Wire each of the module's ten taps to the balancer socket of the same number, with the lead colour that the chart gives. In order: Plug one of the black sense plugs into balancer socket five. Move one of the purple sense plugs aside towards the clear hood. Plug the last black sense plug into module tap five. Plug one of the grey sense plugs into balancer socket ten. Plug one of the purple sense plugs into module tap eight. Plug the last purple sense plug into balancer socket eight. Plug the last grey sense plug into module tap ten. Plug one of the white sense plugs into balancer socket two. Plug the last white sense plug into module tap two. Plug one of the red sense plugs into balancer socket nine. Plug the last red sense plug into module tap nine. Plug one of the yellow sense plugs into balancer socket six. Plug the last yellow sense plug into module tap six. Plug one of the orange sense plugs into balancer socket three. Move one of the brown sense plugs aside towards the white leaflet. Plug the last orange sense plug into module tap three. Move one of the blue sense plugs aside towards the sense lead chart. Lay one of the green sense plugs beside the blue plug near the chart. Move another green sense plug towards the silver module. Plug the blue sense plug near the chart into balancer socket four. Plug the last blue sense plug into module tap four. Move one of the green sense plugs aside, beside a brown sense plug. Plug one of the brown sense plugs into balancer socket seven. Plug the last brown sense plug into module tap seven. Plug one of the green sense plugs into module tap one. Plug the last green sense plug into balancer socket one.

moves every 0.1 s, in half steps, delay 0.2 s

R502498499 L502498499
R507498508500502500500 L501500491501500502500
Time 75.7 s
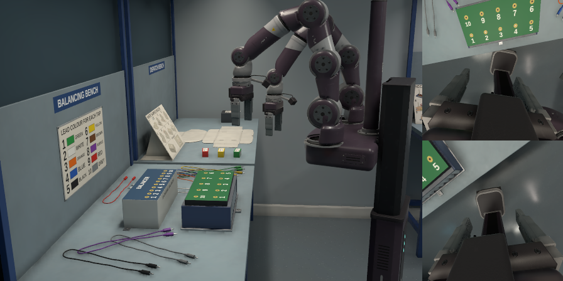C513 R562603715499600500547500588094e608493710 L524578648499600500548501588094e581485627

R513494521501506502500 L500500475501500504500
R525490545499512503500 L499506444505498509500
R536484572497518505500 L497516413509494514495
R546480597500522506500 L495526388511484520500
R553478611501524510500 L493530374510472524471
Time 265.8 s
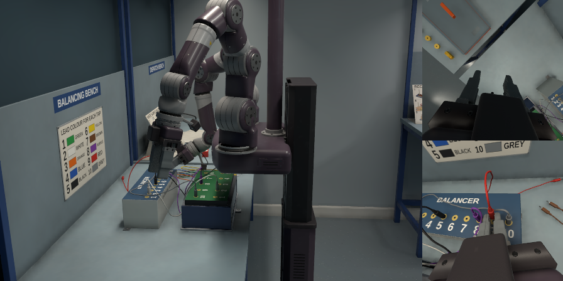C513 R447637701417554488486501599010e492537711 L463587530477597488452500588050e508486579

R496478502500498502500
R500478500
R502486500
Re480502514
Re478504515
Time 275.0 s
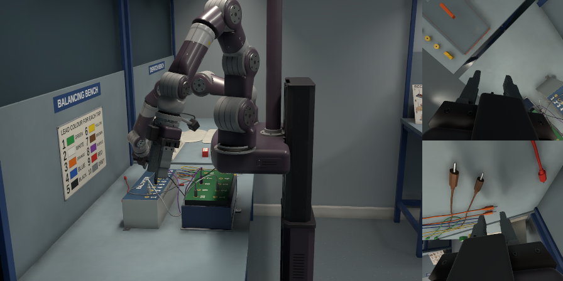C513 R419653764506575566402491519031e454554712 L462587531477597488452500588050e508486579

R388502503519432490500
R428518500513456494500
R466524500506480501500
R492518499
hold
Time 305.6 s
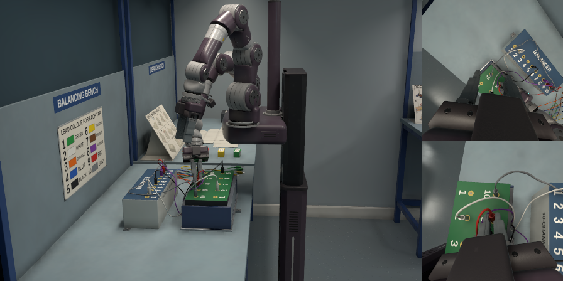C513 R485633647509581442401500485010e502531717 L474587622477597488453500588050e520486671

R500502502
hold
R500498502500500498500
hold
hold
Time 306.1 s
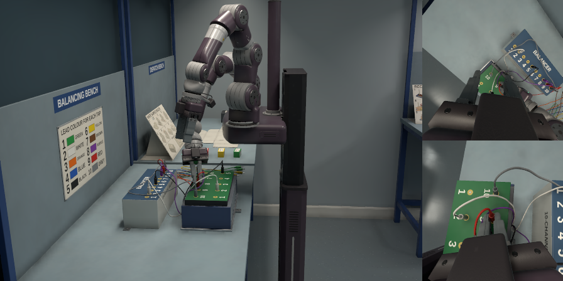C513 R485634647510580440401502485010e501533717 L474587622477597488453500588050e520486671

R502500502
R502502502
R502504502
R500506502
R500506502
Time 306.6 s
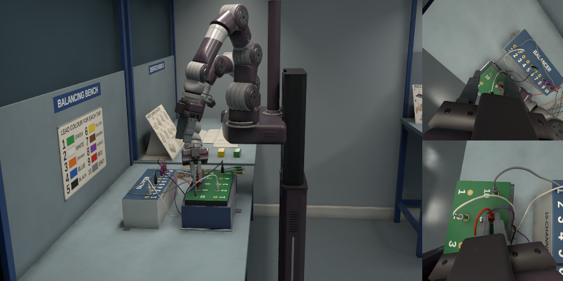C513 R485635647511579440401503485010e500533717 L474587622477597488453500588050e520486671

R500508502
hold
R500506502
R502506502
hold
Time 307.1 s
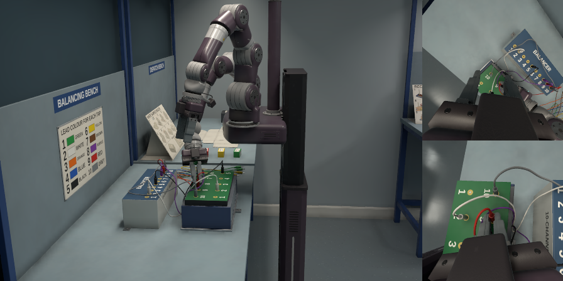C513 R485635647511579440401503485010e500533717 L474587622477597488453500588050e520486671

R500506500
R498506500
R498504502
R498506504
hold
R500506504
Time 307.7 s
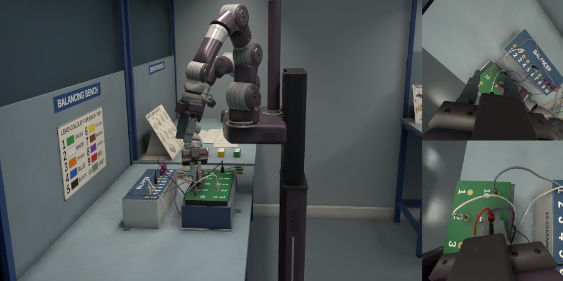C513 R484635647512579440401503485010e500533717 L474587622477597488453500588050e520486671

hold
R503506506
hold
R504506502
hold
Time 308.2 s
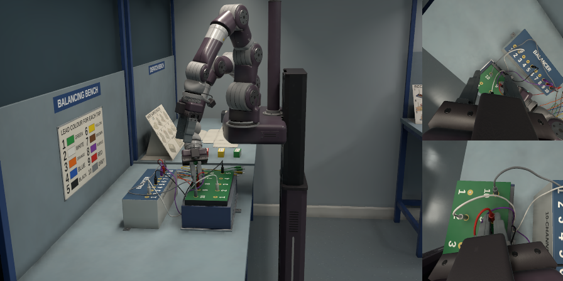C513 R485635647511579440401503485010e500533717 L474587622477597488453500588050e520486671

hold
hold
R502506500
R502506498
hold
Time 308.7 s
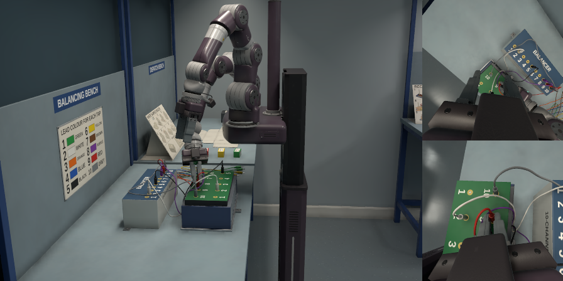C513 R485635647511579440401502485010e500533717 L474587622477597488453500588050e520486671

R500504498
R498504498
R496506500
hold
R497506504
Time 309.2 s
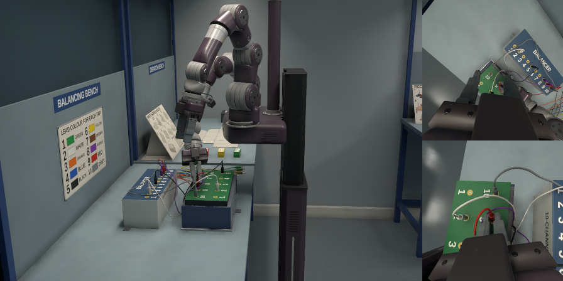C513 R484635647511579440401503485010e500533716 L474587622477597488453500588050e519486671

R497504506
R497504508
R499506508
R503506510
R503506512
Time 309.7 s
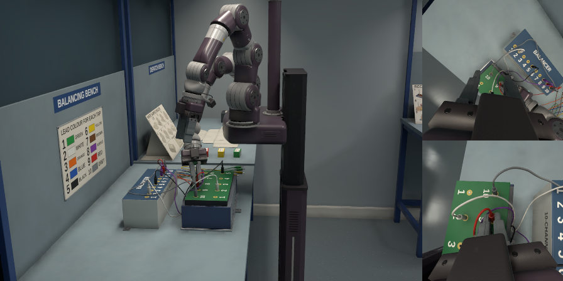C513 R484635647511579440401503485010e500533717 L474587622477597488453500588050e520486671

R507506511
R509506509
R511506507
R511508505
R510508503
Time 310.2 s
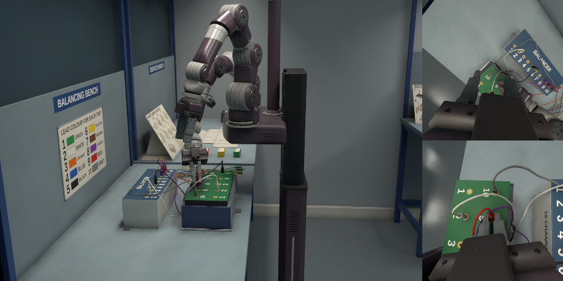C513 R484635648511579439401502485010e500533717 L474587622477597488453500588050e520486671

R512508501
R514506498
R512506497
R508508497
R505506495
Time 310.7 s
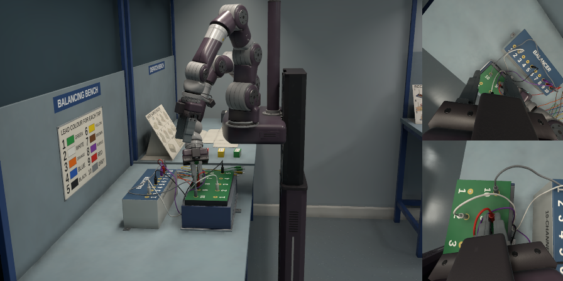C513 R485635648510579440401502485010e501533717 L473587622477597488453500588050e520486671

R502506496
R499506494
R499506492
R497504490
R495504489
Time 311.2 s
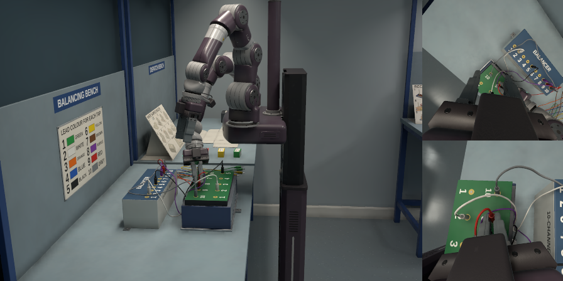C513 R485635647511580441401503485010e501533716 L474587622477597488453500588050e519486671

R491504491
R496502498
R498502502
R500502504500500502500
R500504504502500500500
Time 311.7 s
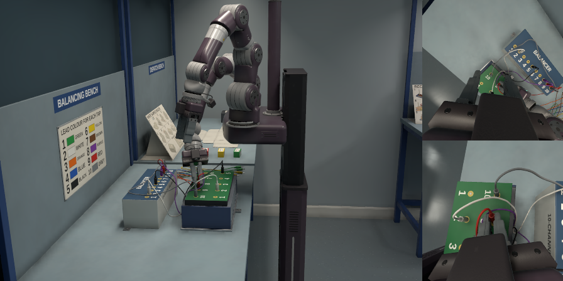C513 R485635646512580441401504485010e500534716 L474587622477597488453500588050e520486671

R500506504502500498500
hold
R500508504
R502508504500500500500
hold
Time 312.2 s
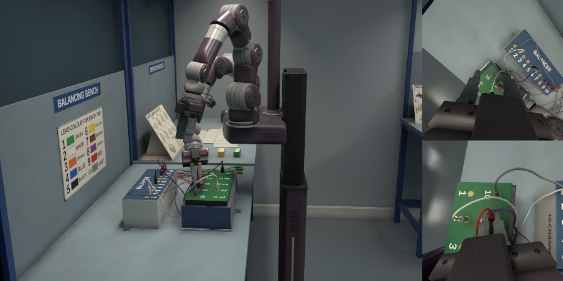C513 R485635646513579440401504485010e500534716 L474587622477597488453500588050e520486671

hold
hold
R502508504500500498500
R504506503
R504504502
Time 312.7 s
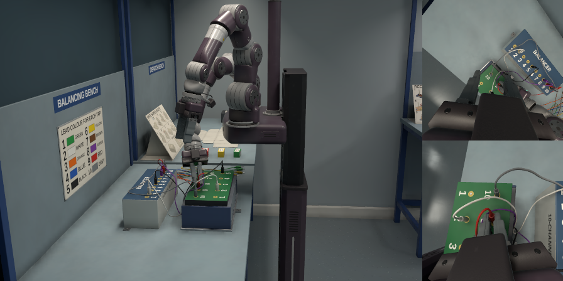C513 R485635646513579440401504484010e500534716 L474587622477597488453500588050e520486671

R502504502
hold
R502506504
hold
R503504506
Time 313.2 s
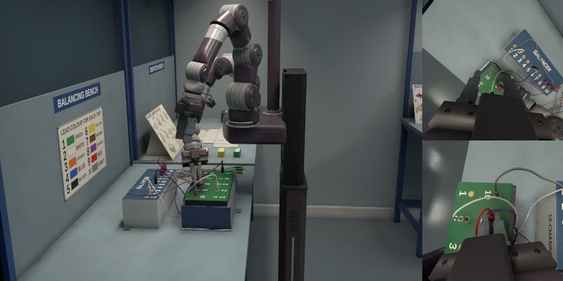C513 R485635646514578439401505484010e500534716 L474587622477597488453500588050e520486671

R505506505
R507506505
hold
R508504503
hold
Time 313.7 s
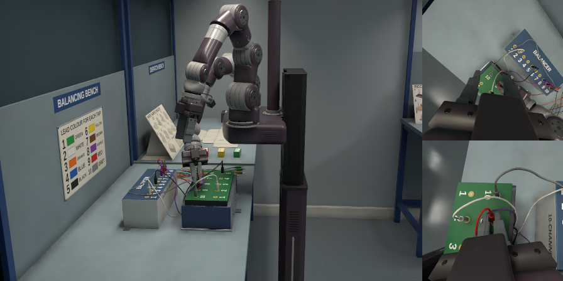C513 R485635646513578439401505484010e500534716 L474587622477597488453500588050e520486671

R508506503
R508506501
R508506499
hold
R506506497
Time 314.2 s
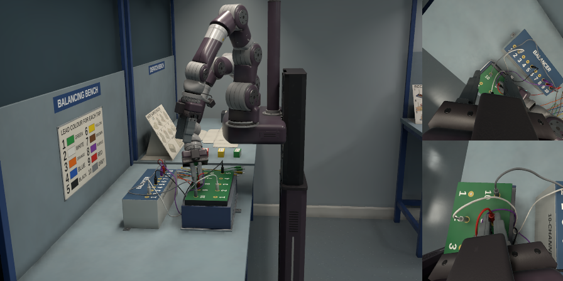C513 R485635646513578439401504485010e500534716 L473587622477597488453500588050e520486671

hold
R504504498
R502504498
hold
R500506500
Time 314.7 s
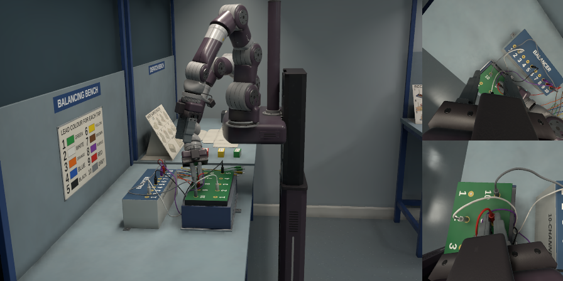C513 R485635646513579440401505484010e500534716 L474587622477597488453500588050e519486671

hold
R498504502
hold
R500504504
R501504506
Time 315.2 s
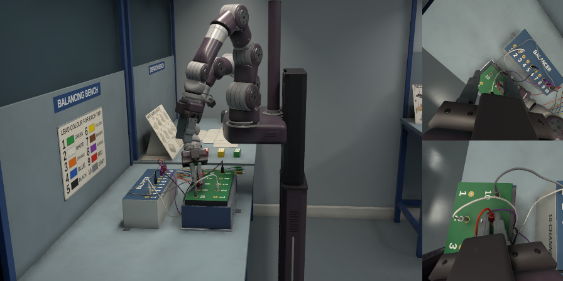C513 R485635646514578440401505484010e499535716 L474587622477597488453500588050e520486671

R501504508
R503506508
hold
R505506509
R507506509
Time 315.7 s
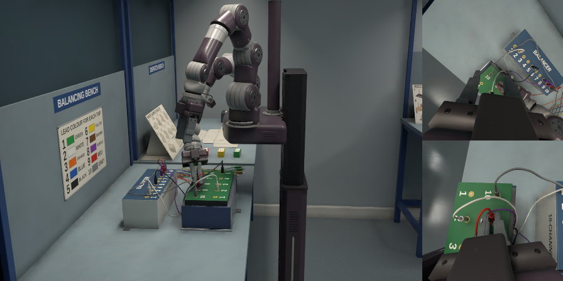C513 R485635646514578439401505484010e499535716 L474587622477597488453500588050e520486671

R509506509
hold
R511506507
R513506507
R515508506
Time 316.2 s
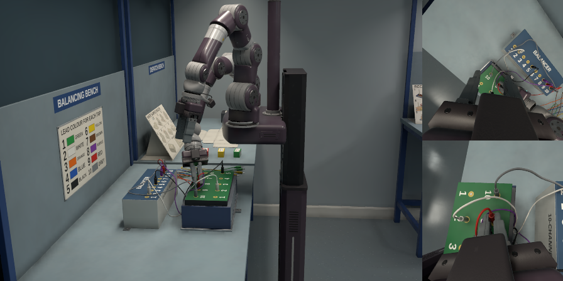C513 R485635646513578439401504485010e500534716 L473587622477597488453500588050e520486671

R515508504
R514508502
R512508501
R510508501502500498500
R506506501502502498500
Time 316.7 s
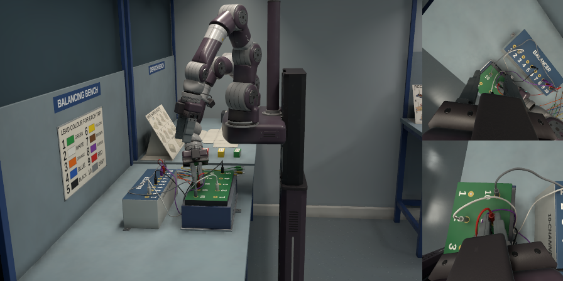C513 R485635646512578439401503485010e501534716 L473587622477597488453500588050e520486671

R502508502
R500506502502502498500
R500506504500502498500
R498506504
hold
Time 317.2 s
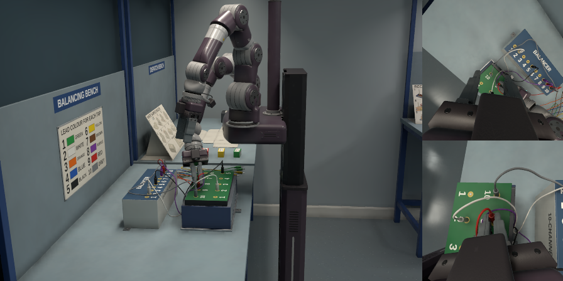C513 R485635646512579440401504486010e500534716 L474587622477597488453500588050e520486671

R498504504
R498504504502502502500
R498504502
R496506500
R494504503
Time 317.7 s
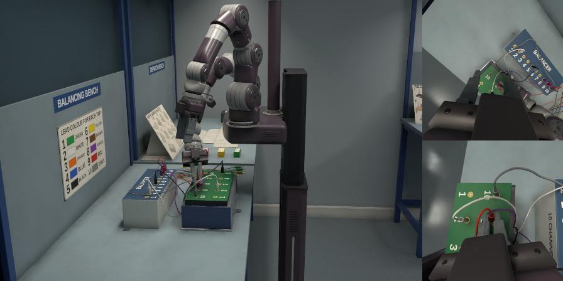C513 R485635646512578439401505487010e500534716 L474587622477597488453500588050e520486671

R492504501
R490504501
R488506501
R486504502
R486504504
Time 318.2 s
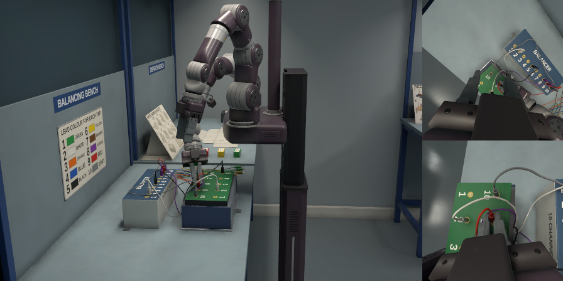C513 R485635646513579440401506487010e500534716 L474587622477597488453500588050e520486671

R496500502500500500500
hold
hold
hold
hold
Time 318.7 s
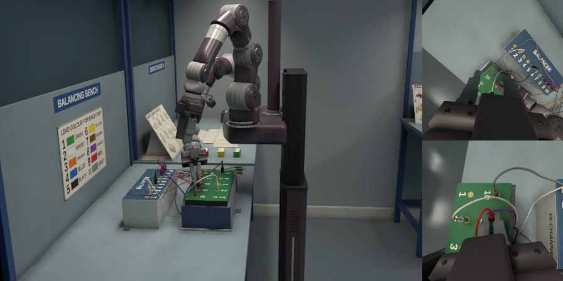C513 R485635646514578439401507486010e499535716 L474587622477597488453500588050e520486671

hold
R496494500
R496488500
R498484502
R502486504
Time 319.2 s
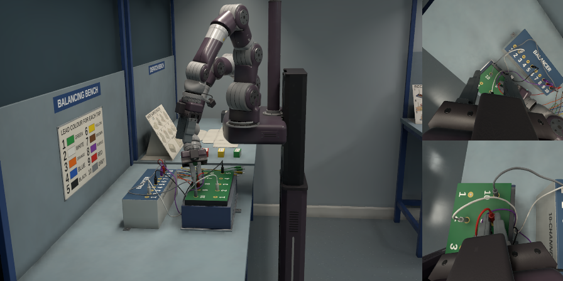C513 R484635646514578439401507486010e499534716 L474587622477597488453500588050e520486671

R502488502
hold
hold
hold
R502504504498500502500
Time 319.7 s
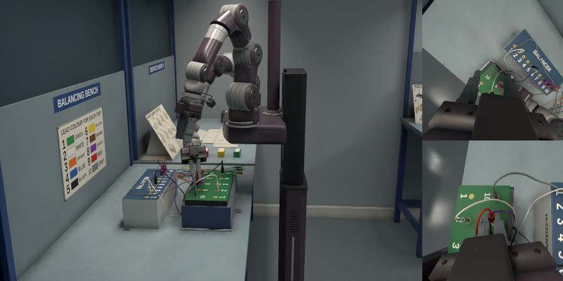C513 R484632646513578439401506486010e500532717 L474587622477597488453500588050e520486671

R503508506496500502500
R503510508495500505500
R503508508495500505500
R502504504
hold
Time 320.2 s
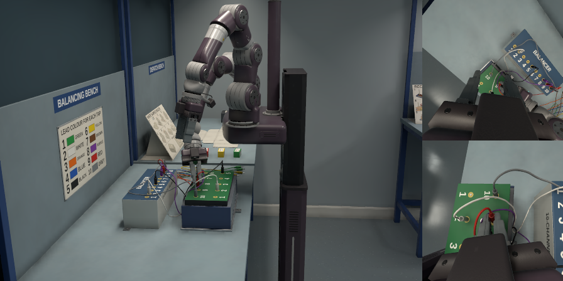C513 R484634647512577437401504486010e500533717 L474587622477597488453500588050e520486671

R502500502
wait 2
R502502502
R500504502
R500508502
hold
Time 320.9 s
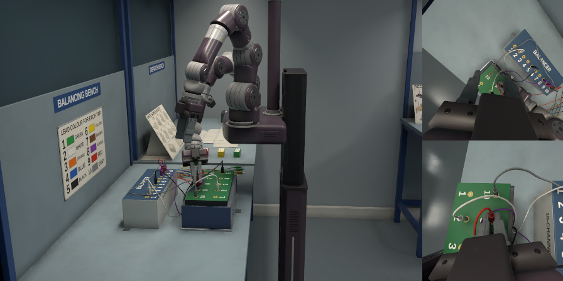C513 R485635647511577437401503486010e500534717 L474587622477597488453500588050e520486671

R502506502
R500506502
hold
R502506502
R500504500
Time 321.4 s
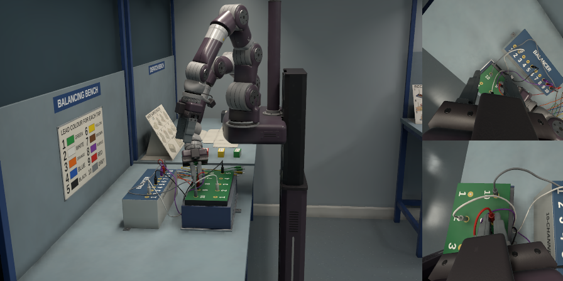C513 R485635647511576436401503486010e500534717 L474587622477597488453500588050e519486671

hold
R498506502
R498504504
R500504504
hold
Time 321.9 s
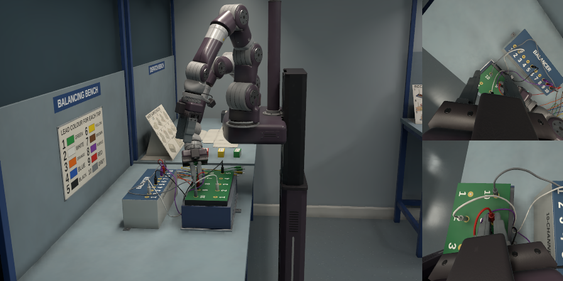C513 R485635647512576436401503486010e500534717 L474587622477597488453500588050e520486671

R501506506
R503506506
R504506503
hold
R504506502
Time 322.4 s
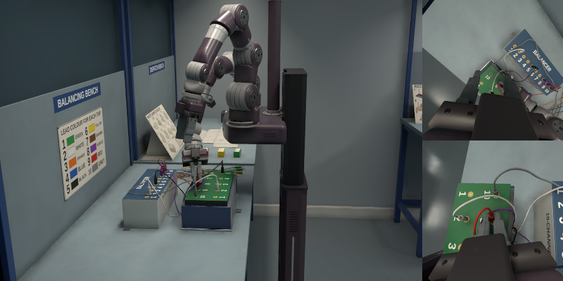C513 R485635647511576436401503486010e500534718 L474587622477597488453500588050e520486671

hold
R504506500
hold
R502506498
R500506498
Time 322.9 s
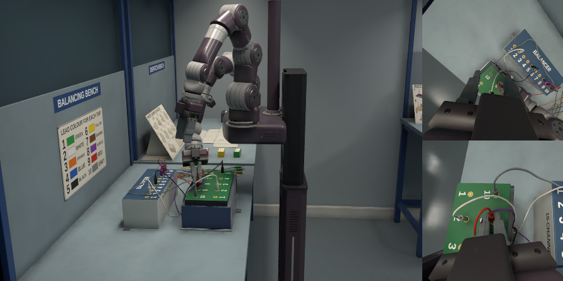C513 R485635647511577437401503486010e500534717 L474587622477597488453500588050e520486671

hold
R498504498
hold
R496504500
R496504502
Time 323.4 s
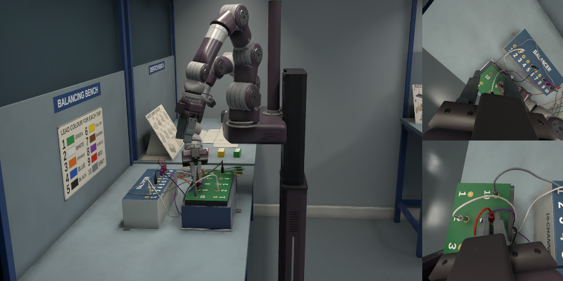C513 R485635647511577437401503486010e500534717 L474587622477597488453500588050e519486671

R497504506
R499506508
R499504510
R501506512
R503506512
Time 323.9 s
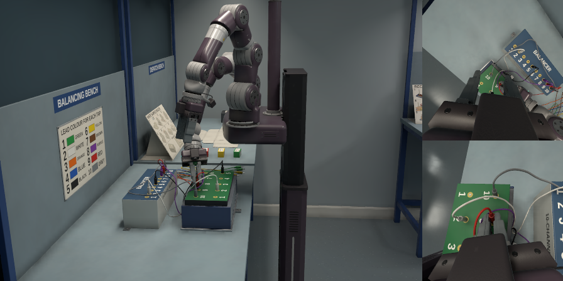C513 R484635646511576436401503486010e500534717 L474587622477597488453500588050e520486671

R505506511
R507506509
R511506507
R511506505
R510506501
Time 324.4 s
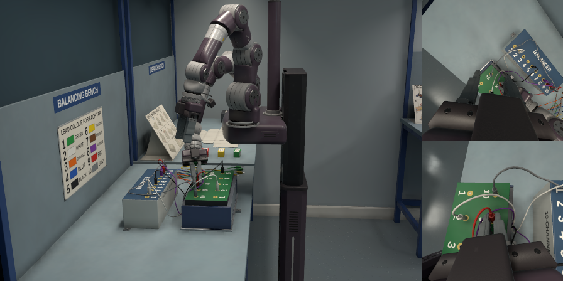C513 R484635648511576436401502486010e500534718 L474587622477597488453500588050e520486671

R510506499
R512506497
R510506497
R507506495
R505506493
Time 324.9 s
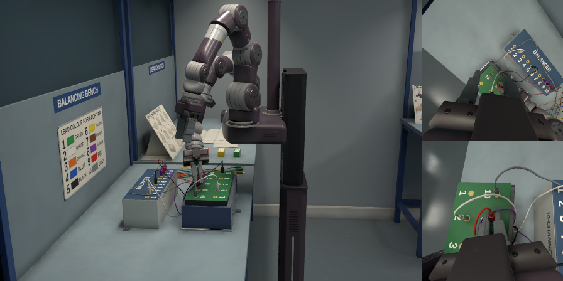C513 R485635647510577437401502486010e501534717 L473587622477597488453500588050e520486671

R501506494
R500504496
R496504497
R493504495
R496502498
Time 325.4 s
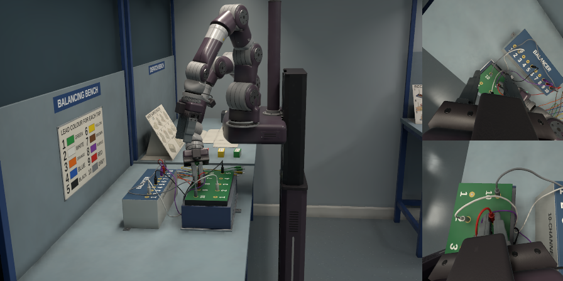C513 R486635646511577437401503486010e501534717 L474587622477597488453500588050e519486671

R500502502
R500502504
R500504504500500500500
hold
R500506504
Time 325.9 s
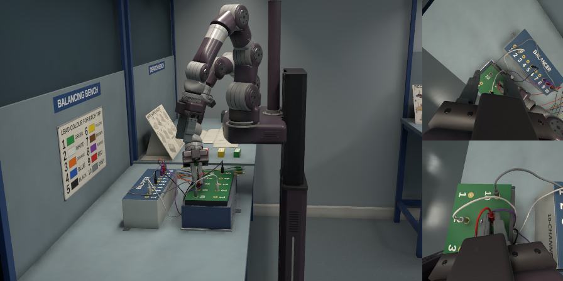C513 R485635646511576436401503486010e500535717 L474587622477597488453500588050e520486671

R500508502
R502508502500500500500
hold
R502506502500500498500
hold
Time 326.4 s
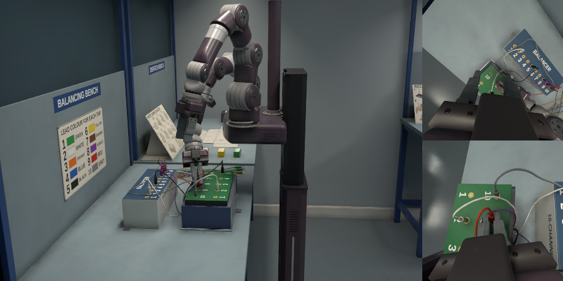C513 R485635646512576436401503486010e500535717 L474587622477597488453500588050e520486671

hold
R504504502
R504504500
R502504500
R500504502
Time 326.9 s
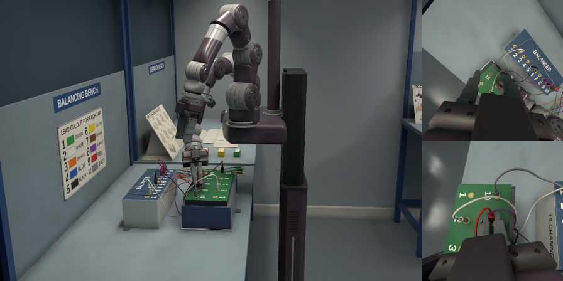C513 R485635646512576436401504486010e500535717 L474587622477597488453500588050e520486671

R502504502
R502504504
R504504503
hold
R506506503
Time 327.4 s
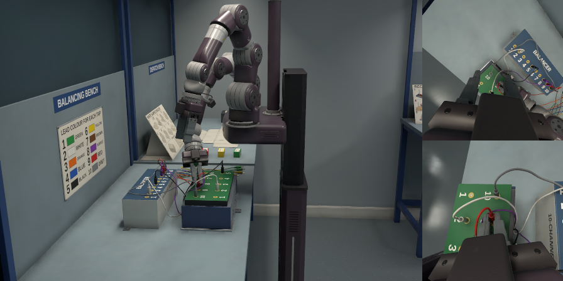C513 R485635646512576436401504486010e500535717 L474587622477597488453500588050e520486671

hold
R508504503
R508504501
R508504499
R508506499
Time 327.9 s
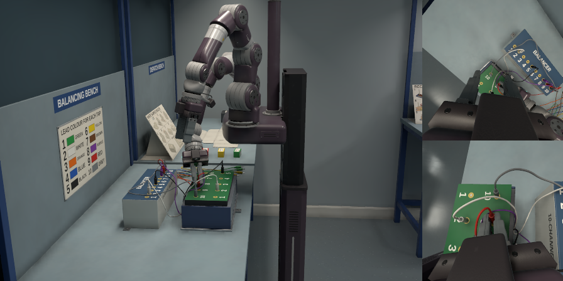C513 R485635646512575435401503486010e500535717 L474587622477597488453500588050e520486671

R508504497
hold
R505504495
R503504496
hold
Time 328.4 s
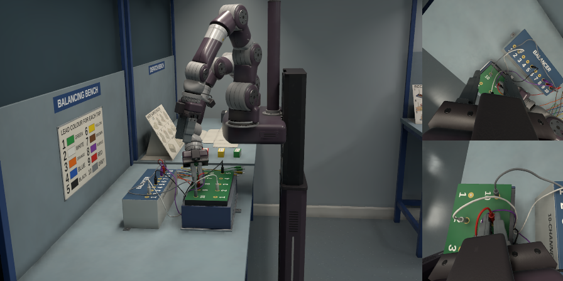C513 R485635646512576436401503486010e500535717 L473587622477597488453500588050e519486671

R502504498
hold
R500504498
hold
R498504502
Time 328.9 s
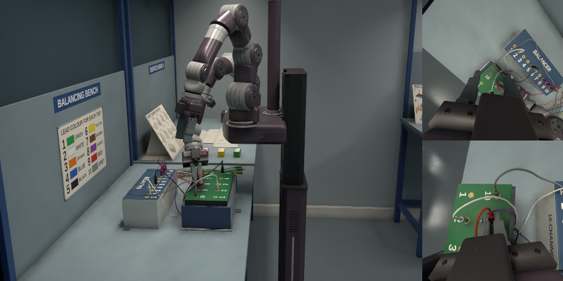C513 R485635646512576436401504486010e500535717 L474587622477597488453500588050e520486671

R500502502
R500504504
hold
R501504506
R503504508
